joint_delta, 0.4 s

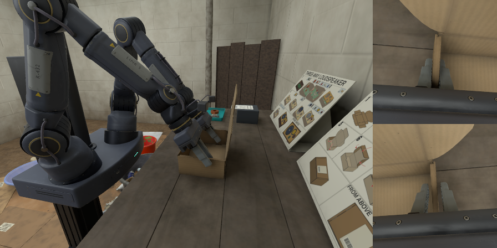R joints -37 29 -21 113 -61 21 69, 523 -111 924, 58 -1 -82, -1 -100 0, 20. L joints -54 44 -48 116 -6 -2 24, 536 110 890, 65 0 -76, 0 -100 0, 9. Torso joints 460. Base. Camera 582 -580 1219, -23 90 -36, 97 24 -3

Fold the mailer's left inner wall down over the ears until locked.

R651463693392780680215500 L508507506499501495501499 B500500500
